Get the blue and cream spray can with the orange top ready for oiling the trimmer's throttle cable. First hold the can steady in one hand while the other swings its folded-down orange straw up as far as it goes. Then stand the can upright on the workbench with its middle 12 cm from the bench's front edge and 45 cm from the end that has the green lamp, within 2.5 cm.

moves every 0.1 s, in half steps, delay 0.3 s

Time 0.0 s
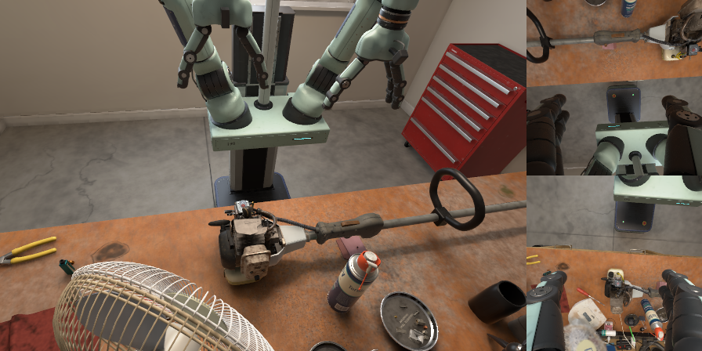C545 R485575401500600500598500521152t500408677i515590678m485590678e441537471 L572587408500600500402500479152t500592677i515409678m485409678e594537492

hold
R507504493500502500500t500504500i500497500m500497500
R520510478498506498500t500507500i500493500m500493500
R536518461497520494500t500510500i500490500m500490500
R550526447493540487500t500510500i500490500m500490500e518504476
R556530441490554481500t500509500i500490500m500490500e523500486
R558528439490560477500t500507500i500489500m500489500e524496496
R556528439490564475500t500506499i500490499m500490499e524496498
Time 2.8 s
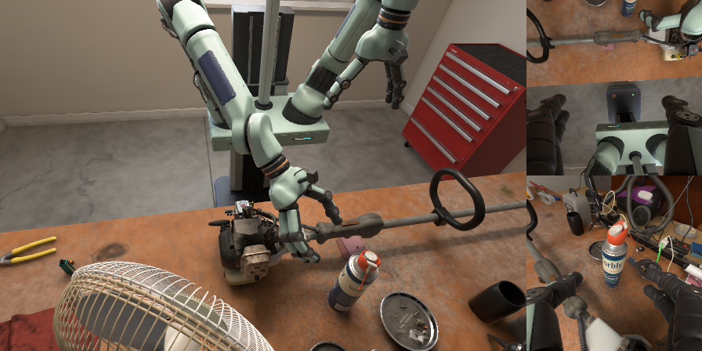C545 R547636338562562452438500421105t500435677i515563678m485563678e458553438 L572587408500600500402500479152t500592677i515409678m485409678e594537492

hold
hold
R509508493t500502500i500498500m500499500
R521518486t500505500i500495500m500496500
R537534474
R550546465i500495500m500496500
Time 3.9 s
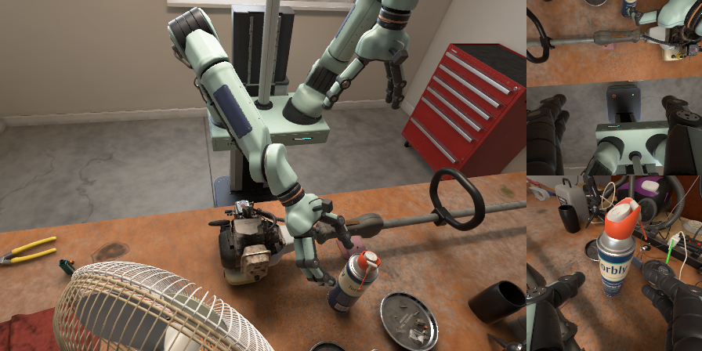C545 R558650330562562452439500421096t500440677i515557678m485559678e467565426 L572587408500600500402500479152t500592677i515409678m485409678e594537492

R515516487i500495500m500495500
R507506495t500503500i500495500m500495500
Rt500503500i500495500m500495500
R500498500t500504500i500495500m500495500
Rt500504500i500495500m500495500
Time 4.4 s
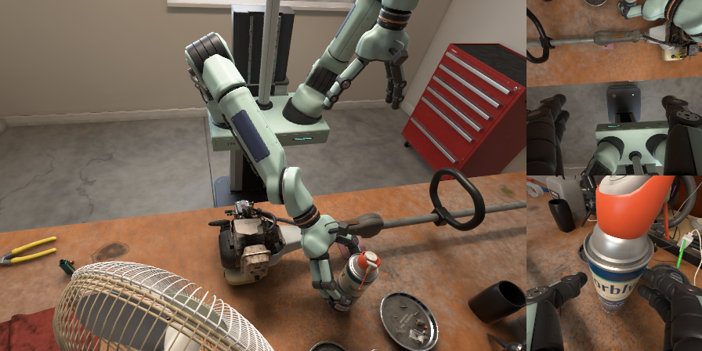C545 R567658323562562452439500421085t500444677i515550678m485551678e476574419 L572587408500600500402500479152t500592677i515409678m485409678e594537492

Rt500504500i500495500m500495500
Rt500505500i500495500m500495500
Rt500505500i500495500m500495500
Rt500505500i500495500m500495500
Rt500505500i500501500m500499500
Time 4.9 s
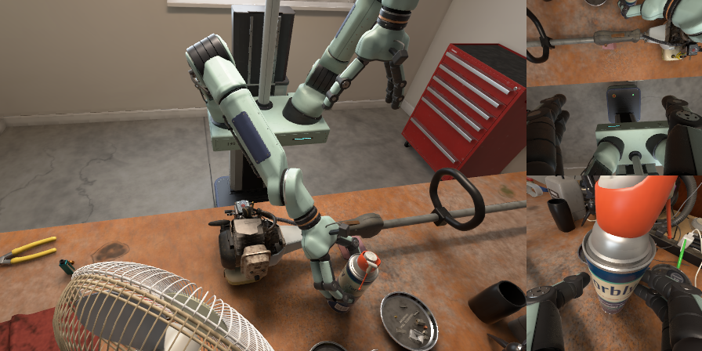C545 R567659323562562452438500421073t500449677i515543678m485545678e476575419 L572587408500600500402500479152t500592677i515409678m485409678e594537492

Rt500505500i500501500m500501500
Rt500505500
Rt500501500i500499500m500498500
Rt500508498i500492499m500491499
Rt500517496i500485497m500484497
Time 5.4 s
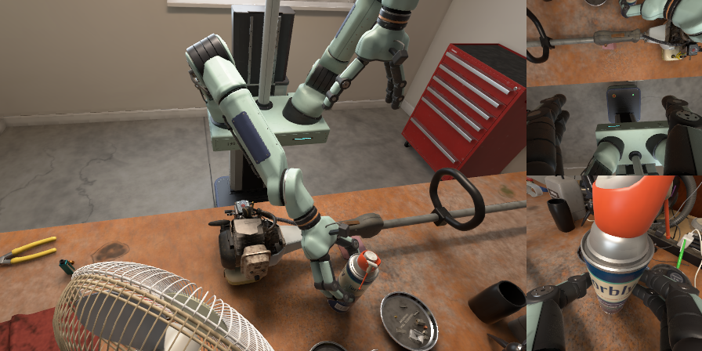C545 R567659323562562452438500421063t500456677i515541678m485542678e476575419 L572587408500600500402500479152t500592677i515409678m485409678e594537492

Rt500523494i500481496m500480496
R500492500 L503498494
R500480500t500523494i500481496m500480496 L508498485500502502500
R498460504 L515496469497508508500
R491440513 L523494452492516519500
R485420527 L528492440487526529500
R478406540500496500500 L532492437480534536500
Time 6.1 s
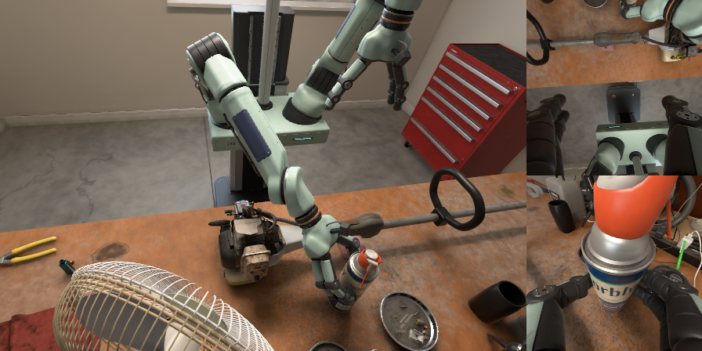C545 R567657323562562452439500421058t500458676i515539678m485540678e476574420 L573587406499600500402499480152t500592677i515409678m485409678e594537491

R471398549500492500500 L533492433476538540500
R469394553500488500500 L535490433472538541500
R466394557500484500500 L533492431468536541500
R462400563502482500500 L535492431466534541500
R457408572502482500500 L533494431462532538500
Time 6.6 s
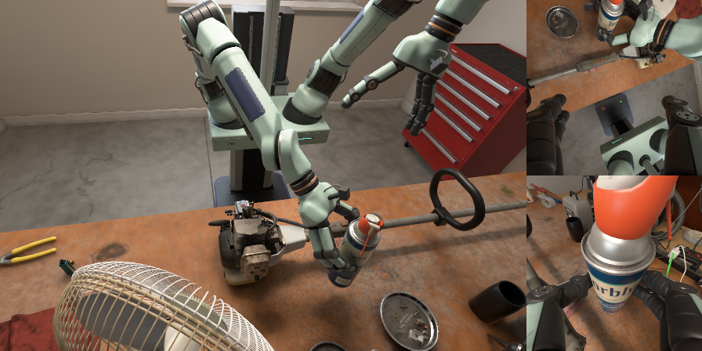C545 R562634332564561453441500419058t500458676i515539678m485540678e472560431 L580585389469595490405470510152t500592677i515409678m485409678e601542483

R452422580502482500500 L533494431460530538500
R449436589500482500500 L531494431458528536500
R444448595500480500500 L527496428456526536500
R442460601502480500500 L517498427452524535500
R440472603502482500500 L510500425450522535500
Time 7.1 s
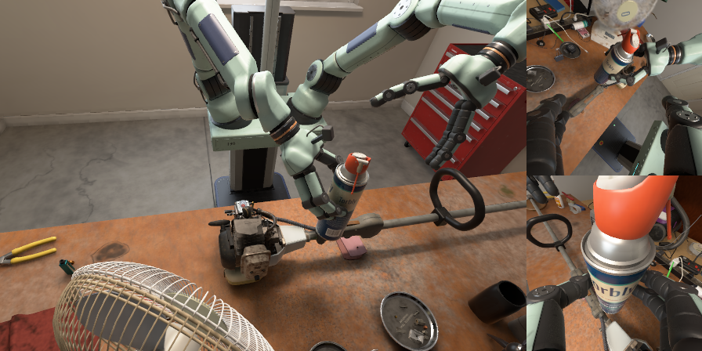C545 R551611351570561463454500411058t500458676i515539678m485540678e458546447 L588582371435573478428451549152t500592677i515409678m485409678e614554472

R444482599502484500500 L493504429450518535500
R451492588502488500500 L472510435450514535500
R463496569 L455514451448512533500
R475498546502496500500 L445518470451508529500
R483500526 L439518484455504528500
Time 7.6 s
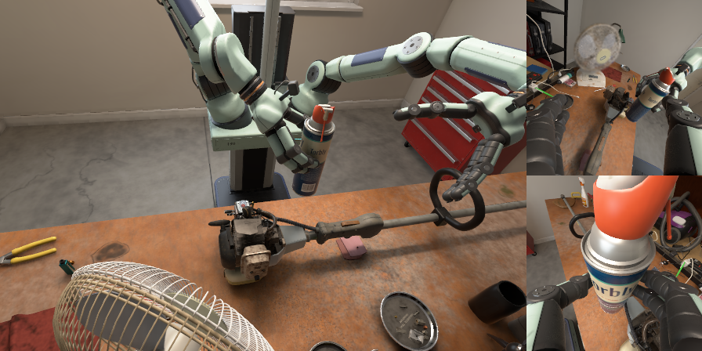C545 R536604376574561473467499406058t500458676i515539678m485540678e443538467 L589582352413538470455461580152t500592677i515409678m485409678e623575457

R493500513 L432520493455502530500
L426522499455500530500e547542511
R500498500 L419524504464498523500
L415524510477498514500
L418518512489500507500
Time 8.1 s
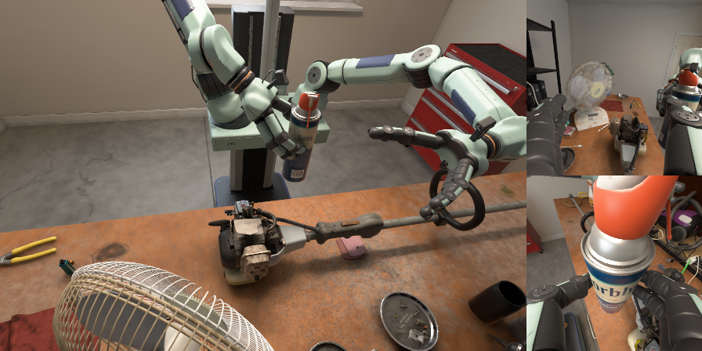C545 R531603385575561476469500405058t500458676i515539678m485540678e438536477 L574586346406501467467489594152t500592677i515409678m485409678e632583457

L433516509
L455512506
L471508505
L485502505
L494500501
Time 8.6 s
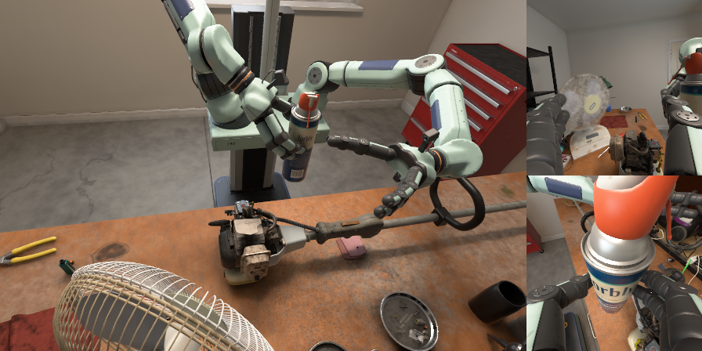C545 R531603385575562476469500405058t500458676i515539678m485540678e438536477 L555591347406488467467500594152t500592677i515409678m485409678e637589457

hold
hold
hold
L491496505
L481494508
L469492511
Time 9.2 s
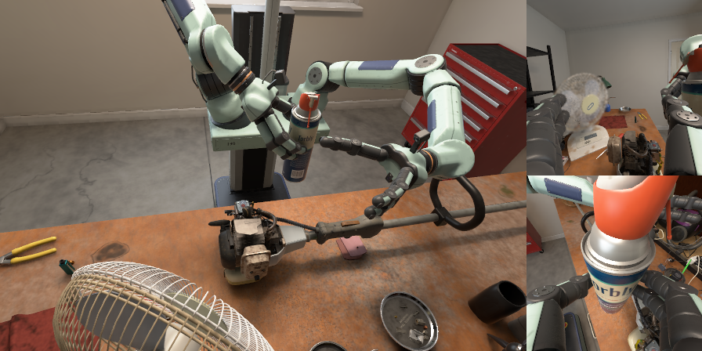C545 R532604385575562476469500405058t500458676i515539678m485540678e438536477 L552592348406488467467500594152t500592677i515409678m485409678e636589457

L460492514
L454490516
L456486514
L471476507
L486468501
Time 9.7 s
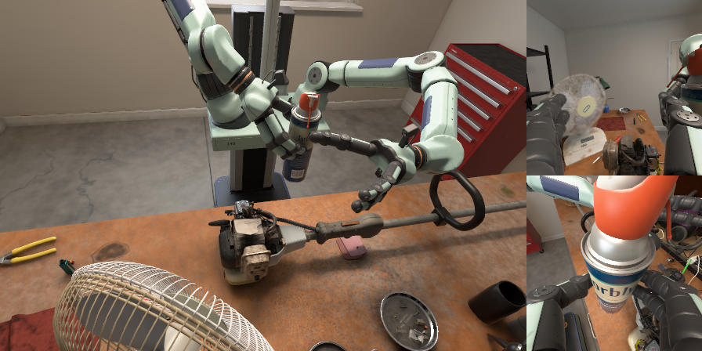C545 R532604385575562476469500405058t500458676i515539678m485540678e438536477 L545590350406488467467500594152t500592677i515409678m485409678e636587458

L495462491
L496460483
L494460479
L494460479
L498458484
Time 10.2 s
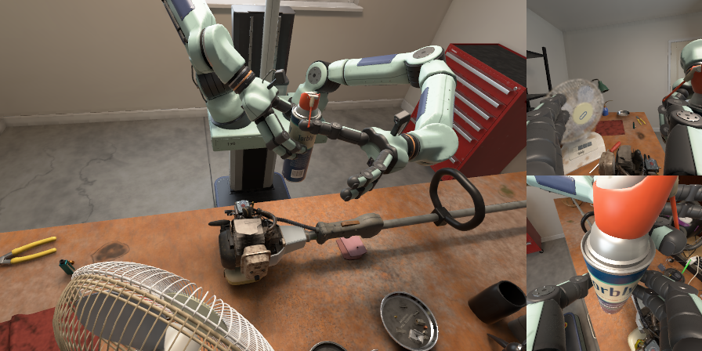C545 R532603385575562476469500405058t500458676i515539678m485540678e438536477 L539583350406488467467500594152t500593676i515409678m485409678e633583458

L497460490
L499464494t500499501
L498470498
L500478500t500498501
L500486500
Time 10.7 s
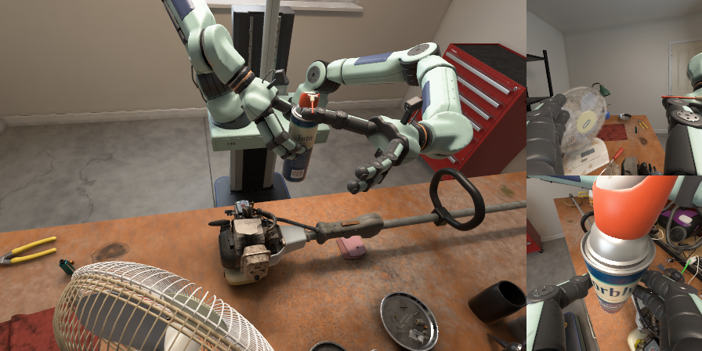C545 R532603385575562476469500405058t500458676i515539678m485540678e438536477 L538573346406488467467501594152t500593676i515409678m485409678e627580455

L500492500t500498500
hold
hold
L508506501
R498502500 L518516500t500498501
